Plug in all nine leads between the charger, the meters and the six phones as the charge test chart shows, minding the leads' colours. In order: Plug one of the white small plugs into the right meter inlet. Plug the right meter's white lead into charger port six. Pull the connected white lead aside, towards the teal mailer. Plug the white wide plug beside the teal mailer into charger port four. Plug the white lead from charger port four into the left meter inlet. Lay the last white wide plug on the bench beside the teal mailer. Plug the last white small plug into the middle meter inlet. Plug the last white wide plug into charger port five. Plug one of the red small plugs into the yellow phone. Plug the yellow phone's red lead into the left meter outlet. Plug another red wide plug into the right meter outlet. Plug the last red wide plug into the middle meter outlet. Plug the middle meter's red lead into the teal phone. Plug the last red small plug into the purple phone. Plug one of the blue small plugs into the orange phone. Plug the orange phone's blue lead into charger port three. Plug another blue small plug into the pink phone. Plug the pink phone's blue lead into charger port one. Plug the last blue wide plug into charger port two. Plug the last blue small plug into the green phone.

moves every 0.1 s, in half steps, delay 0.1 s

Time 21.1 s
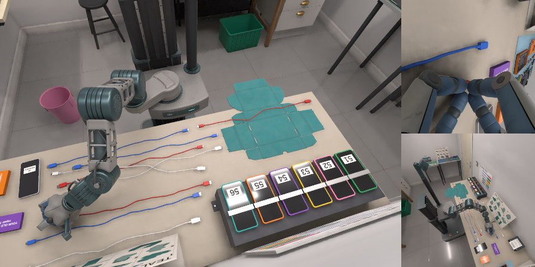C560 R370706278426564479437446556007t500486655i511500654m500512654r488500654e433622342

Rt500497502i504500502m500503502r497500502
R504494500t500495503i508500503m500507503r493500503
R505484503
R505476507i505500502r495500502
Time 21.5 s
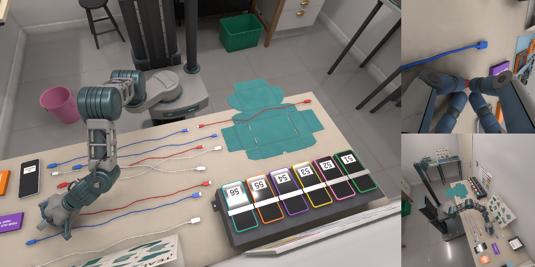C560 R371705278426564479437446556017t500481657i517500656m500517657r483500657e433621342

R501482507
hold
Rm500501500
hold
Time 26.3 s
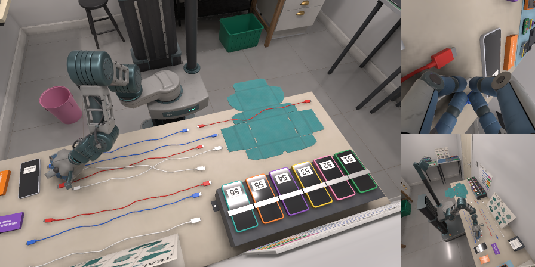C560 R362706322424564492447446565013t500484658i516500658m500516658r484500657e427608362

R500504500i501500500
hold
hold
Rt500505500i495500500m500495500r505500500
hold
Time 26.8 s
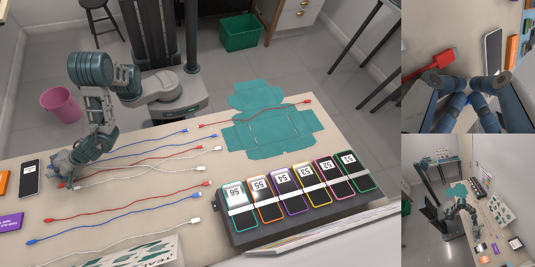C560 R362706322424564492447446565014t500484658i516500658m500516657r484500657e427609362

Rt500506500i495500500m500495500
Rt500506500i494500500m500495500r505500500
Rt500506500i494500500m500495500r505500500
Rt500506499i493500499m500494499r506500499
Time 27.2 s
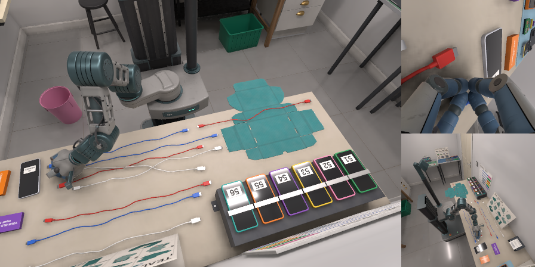C560 R362706322424564491447446565004t500489659i512500659m500512658r488500658e427609362

Rt500509496i489500495m500490495r510500495
Rt500520488i472500482m500473483r527500483
Rt500530479i459500467m500460468r540500468
Rt500532477i456500462m500457464r543500464
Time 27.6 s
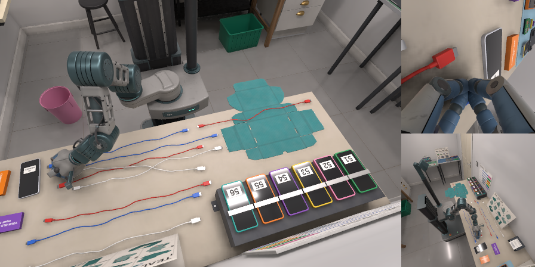C560 R362706322424564492447446565000t500491659i510500659m500509658r490500658e427609362

Rt500531477
hold
hold
hold
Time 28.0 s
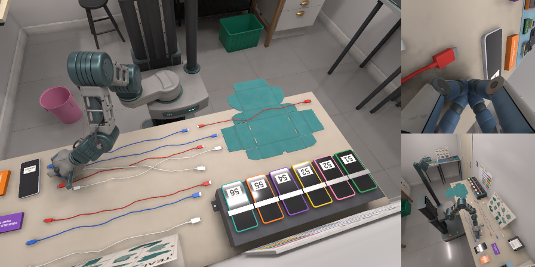C560 R362706322424564492447446565000t500492658i509500659m500508658r490500658e427609362

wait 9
R500498500
R500492500
R502486501
R504478504
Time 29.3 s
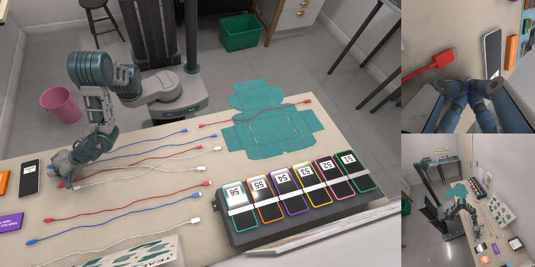C560 R362705322424564491447446565000t500492658i509500659m500508658r490500658e427608363

R507472508
R510468512
R512468513
R509480509
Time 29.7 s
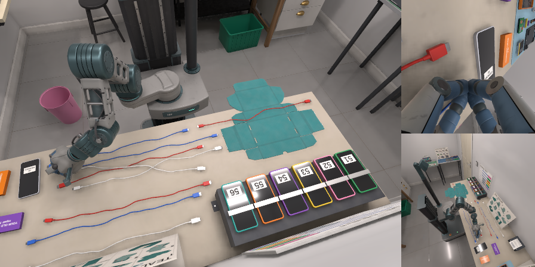C560 R364699324424564491447446565000t500492658i509500659m500508658r490500658e428604369

hold
R500500500
hold
hold
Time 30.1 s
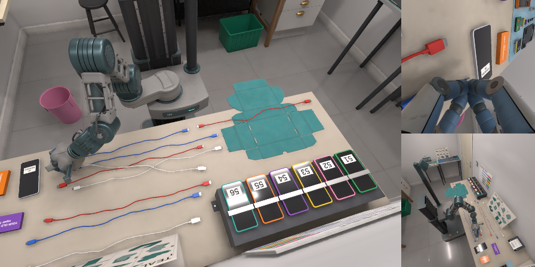C560 R365698325424564491447446565000t500492658i509500659m500508658r490500658e429603369

R503494495500492500500
R504490488500484500500
R505484485500476500500
R507484481500472500500
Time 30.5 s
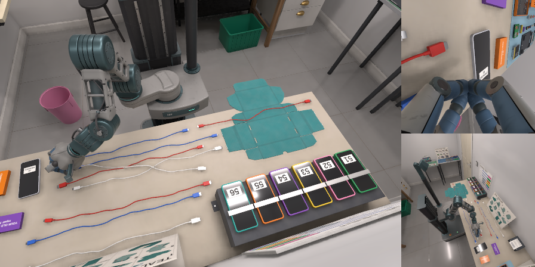C560 R366696323425564484441446560000t500492658i509500659m500508658r490500658e428602373

R508482479500470500500
R509482478500468500500
R509482478500468500500
R509482478500470500500
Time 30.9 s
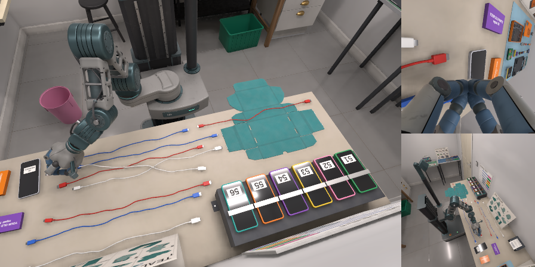C560 R368692318430564468429446545000t500492658i509500659m500508658r490500658e426599381

R511484479500470500500
R511486479500468500500
R511486479498468499500
R512486477499468497500
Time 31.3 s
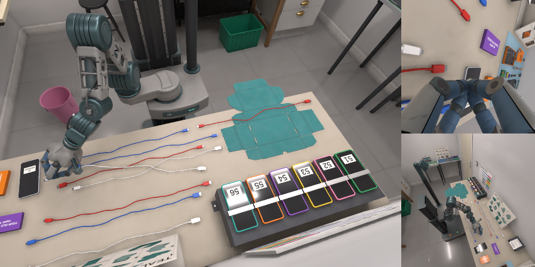C560 R370689313439564453421445528000t500492658i509500659m500508658r490500658e424597389

R513488475501470498500
R513490475500470500500
R515490474500468500500
R516490477498468499500
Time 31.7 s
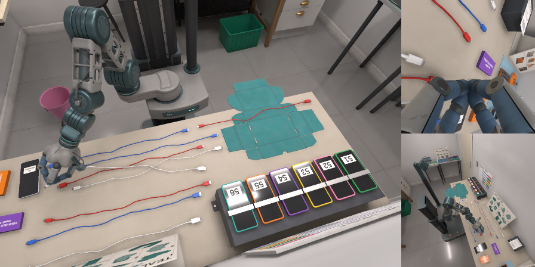C560 R373687307451565441417445509000t500492658i509500659m500508658r490500658e421596395

R517492475498470499500
R520494474500470500500
R520494474501468498500
R522494475499468497500
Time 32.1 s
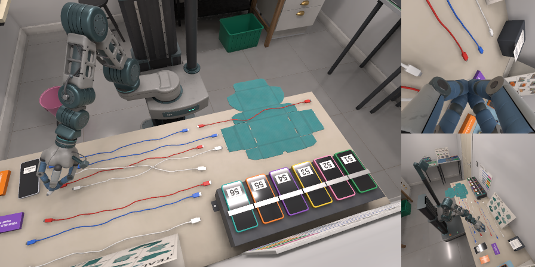C560 R378686301466565432417446491000t500492658i509500659m500508658r490500658e418597397

R522494475498468499500
R524496474500468500500
R526494475500468500500
R526494475500470500500
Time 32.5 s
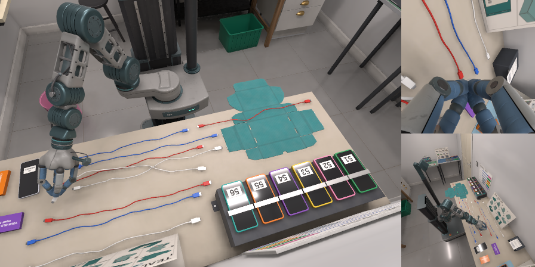C560 R383684296482565426421446472000t500492658i509500659m500508658r490500658e415598397

R526494475498470499500
R529496474499468497500
R531496475501468498500
R533498474500470500500
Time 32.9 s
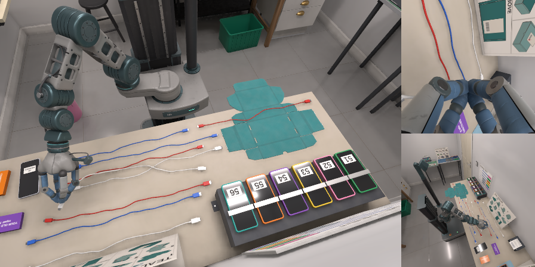C560 R390683290499565424429446455000t500492658i509500659m500508658r490500658e411600395

R536498473500470500500
R536496473500468500500
R538496474498468499500
R541498476498470499500e481522475
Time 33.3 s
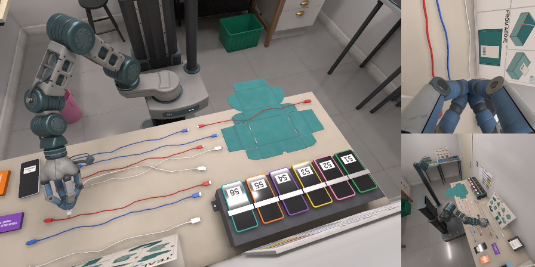C560 R398683285516564425441446441000t500492658i509500659m500508658r490500658e407603389

R547498474500470500500
R550498476500468500500
R556500474500468500500
R557500475500470500500
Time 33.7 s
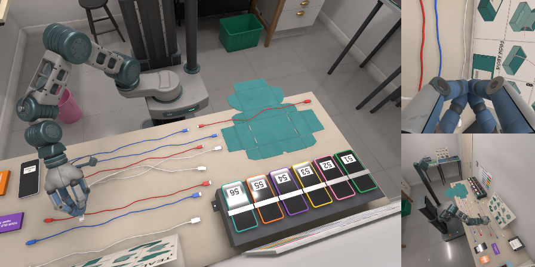C560 R409683280532565431456446429000t500492658i509500659m500508658r490500658e405607383

R560498479500470500500
R563500482499470497500
R564500485499468497500
R564500488500468500500
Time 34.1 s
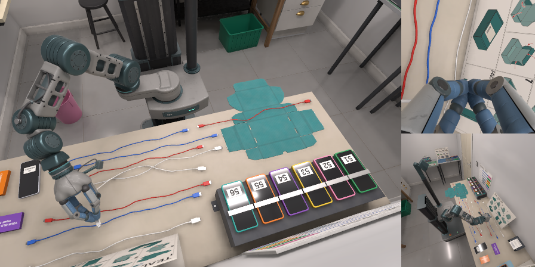C560 R422682276547564440472446421000t500492658i509500659m500508658r490500658e405610374

R572500491500470500500
R577500494500470500500
R585500500500472500500
R593500507500474500500
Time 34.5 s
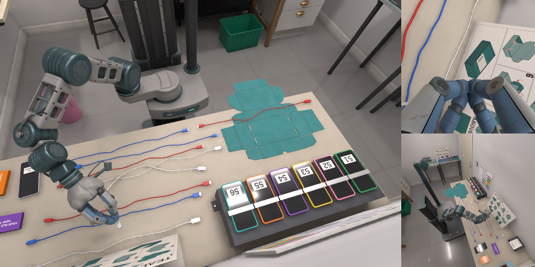C560 R438682275559565451490446416000t500492658i509500659m500508658r490500658e408613367

R598500514500482500500e533498492
R597500520500488500500
R593500529501494498500
R592500535501496498500
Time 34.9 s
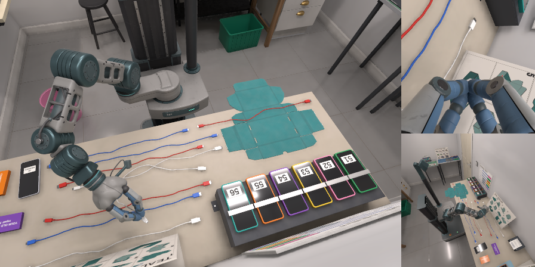C560 R459682279564564458498446416000t500492658i509500659m500508658r490500658e416611367

R589502541500496500500
R585502545
R585502550
R582504555500498500500
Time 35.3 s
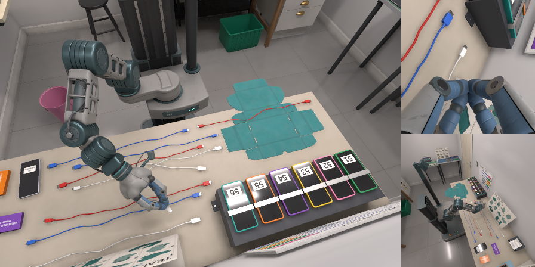C560 R477683288565564459500446416000t500492658i509500659m500508658r490500658e424605373

R579504560
R577506561500502500500
R576510563500506500500e531484545
R575516565500508500500
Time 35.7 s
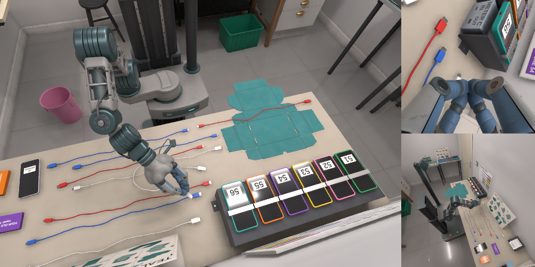C560 R494685301564564458499446416000t500492658i509500659m500508658r490500658e431601381

R572520566500514500500
R573524564502520501500
R577528561502524501500
R576530554500526500500
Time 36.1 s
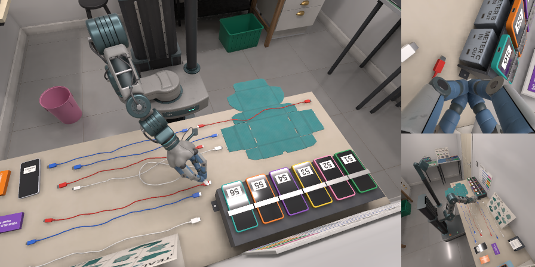C560 R509690314558564450488446416000t500492658i509500659m500508658r490500658e439598388

R570528542499528502500
R565524531499530502500e571514511
R555520519500532500500e573520506
R546518512500534500500e577520499
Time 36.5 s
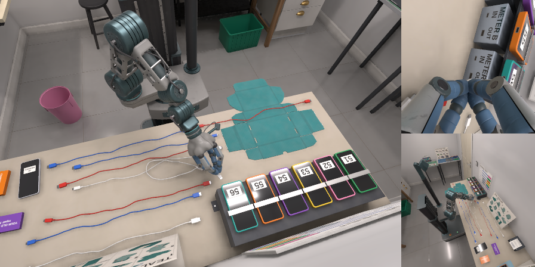C560 R522695321546565439471446421000t500492658i509500659m500508658r490500658e453600389

R543518504500532500500e577520494
R539518502500532500500e580524493
R535516502500532500500e578522492
R533516501499532502500e577524494
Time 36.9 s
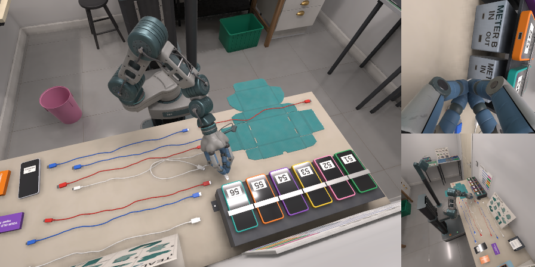C560 R530698322532565431454447429000t500492658i509500659m500508658r490500658e468604388

R528514498499526502500e565522495
R520510501500520500500e549516496
R509506500500512500500
hold
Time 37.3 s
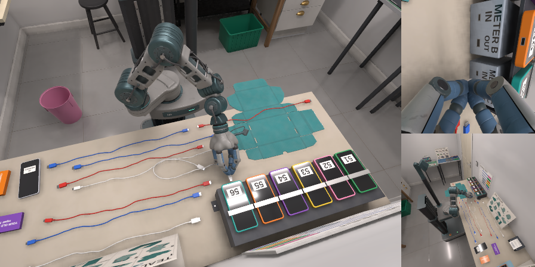C560 R534700322521565427444446437000t500492658i509500659m500508658r490500658e479607387

hold
hold
R503504495
R506506488
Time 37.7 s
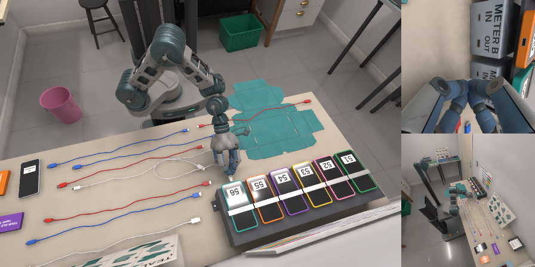C560 R534701321521564426444446437000t500492658i509500659m500508658r490500658e479608387

R509508487
R508506488
R505504489
R503502490
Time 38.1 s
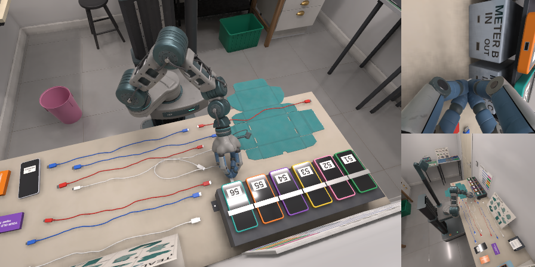C560 R536702319521565426444446437000t500492658i509500659m500508658r490500658e481609385

R502500492
R501498494
R501500494
R501500494
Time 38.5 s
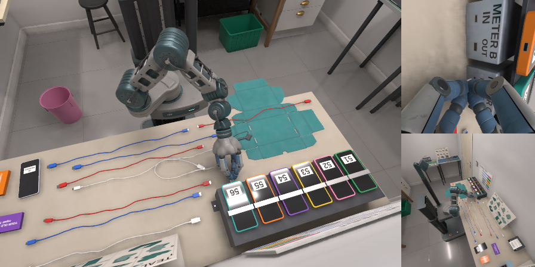C560 R536702317521565426444446437000t500492658i509500659m500508658r490500658e481609384

R503500495
R503500495
R501500494
hold
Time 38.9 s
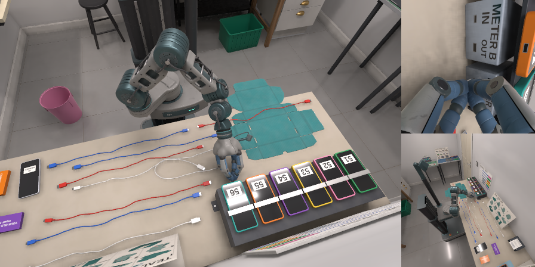C560 R536702317521565427444446437000t500492658i509500659m500508658r490500658e482609384

hold
R502500492
R503498490
R502498487
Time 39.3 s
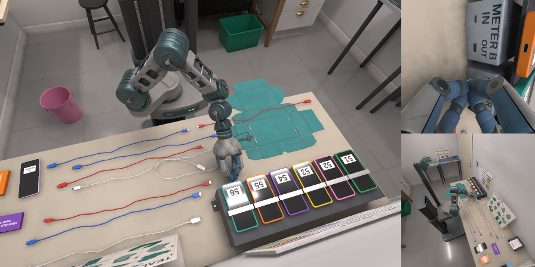C560 R536702317520565427444446437000t500492658i509500659m500508658r490500658e482609384

hold
R501500485
R502500483
R503498481
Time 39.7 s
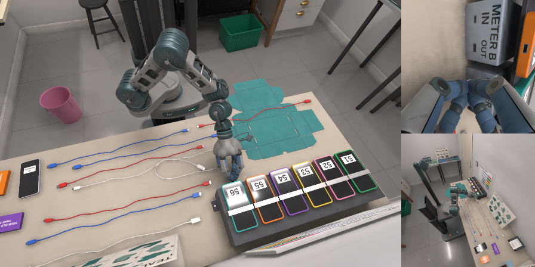C560 R537702317520566427444447436000t500492658i509500659m500508658r490500658e482609384

hold
Rt500528480i460500467m500462469r539500468
R504500479t500525483i465500473m500467475r535500474
Rt500522487i469500479m500472480r530500480
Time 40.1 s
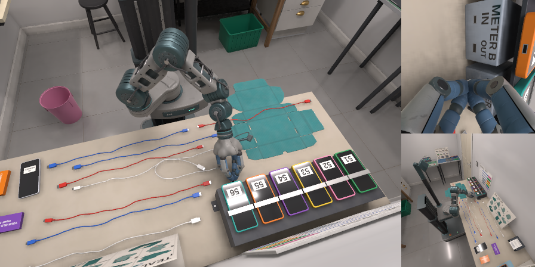C560 R537702316520566428444447436000t500492658i509500659m500508658r490500658e482609383

R501500480t500518490i475500484m500477485r525500485
Rt500514492i480500488m500482489r519500489
Rt500510495i486500493m500488494r514500493
R501504494t500509495i487500493m500489494r512500494
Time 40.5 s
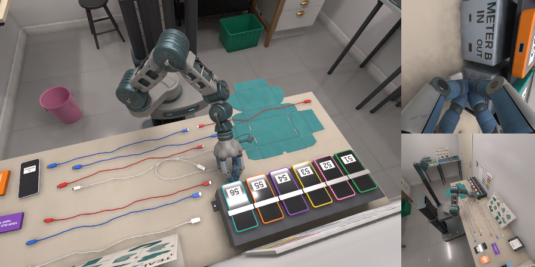C560 R537702313520565427444446437000t500491659i510500659m500509658r490500659e482610382

Rt500510495i486500492m500488493r513500493
R500500500t500511494i484500491m500486492r515500492
R501502498t500512493i483500490m500485491r516500491
Rt500513493i482500490m500484491r517500490
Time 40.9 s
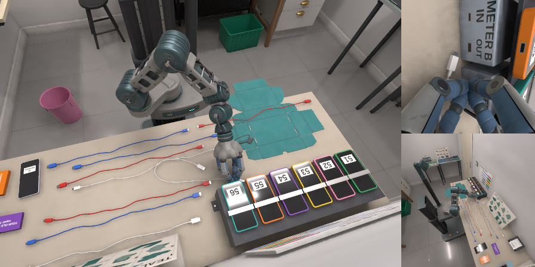C560 R537702313521565426444446437000t500491659i511500659m500510658r489500659e482610382

Rt500514493i481500489m500483490r518500490
Rt500507497i490500495m500492496r509500496
Rt500506497i492500496m500494497r507500496
hold
Rr507500496
R500498500i492500495
R499498502t500506496
R498498504r507500496
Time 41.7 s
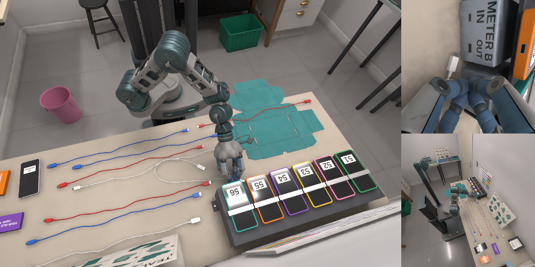C560 R537702314521565426444446437001t500490659i511500659m500510659r488500659e482610383

R498498504i492500496m500494496
Rt500505497
Ri493500496
Rm500494497
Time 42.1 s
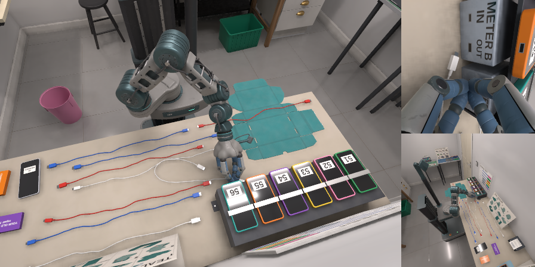C560 R537702314521565426444446437001t500490658i511500658m500510658r489500658e482610383

hold
Rr506500496
R500500500500494500500t500503498i495500497m500496497r504500497
R499500502500486500500t500496499i502500499m500503499r498500499
R497500501500478500500t500490499i509500499m500509499r492500499
R496500503500470500500t500489500i510500500m500510500r490500500
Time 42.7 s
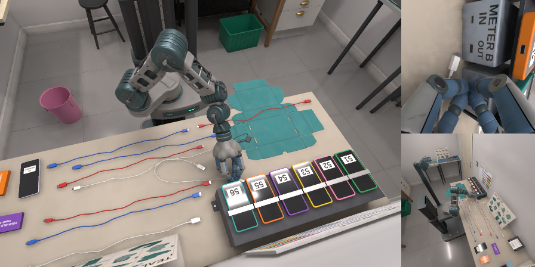C560 R537702314527564428450446432008t500486657i514500658m500513657r486500657e479608382

R496502503500464500500t500492500i508500500r492500500
R495502502500464500500t500497500i504500500r496500500
R496500503500464500500i501500500m500501500r499500500
R496500503500464500500t500501500i499500500r501500500
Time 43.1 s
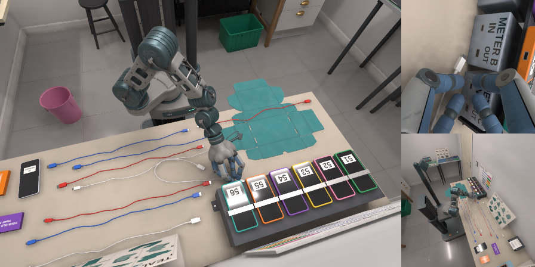C560 R537702315544564437469445422023t500479657i522500658m500521657r479500657e471605380

R496500503501470498500
R497502501501476498500m500499500
R500500500502486501500
R498500499502494501500t500501500i499500500r501500500
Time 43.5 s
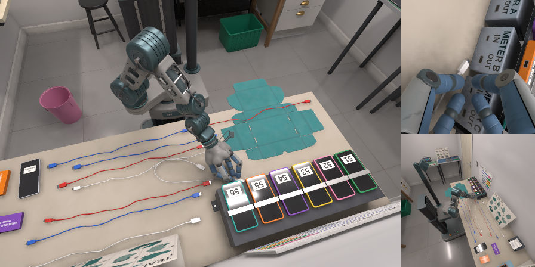C560 R536702316554564446482446418022t500480657i521500658m500520657r480500657e465604377

R499506497
R500514496
R502518496
R501516498
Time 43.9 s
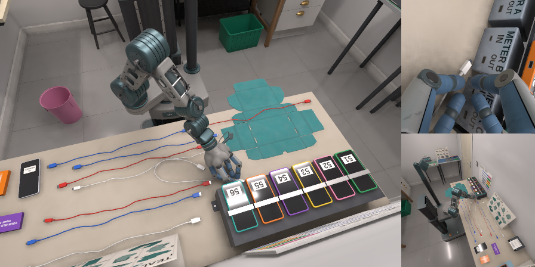C560 R537705315554565447483446417020t500480657i520500658m500520657r480500657e466605375

R498510508
R495506522
R494500535
R493500537
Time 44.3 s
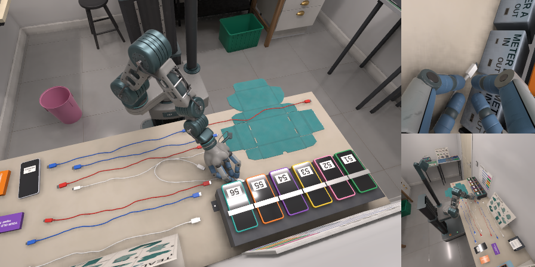C560 R536706319555565447483446417020t500481657i520500658m500520657r480500657e467605377

R494500535
R495500536
R495496527
R498490513
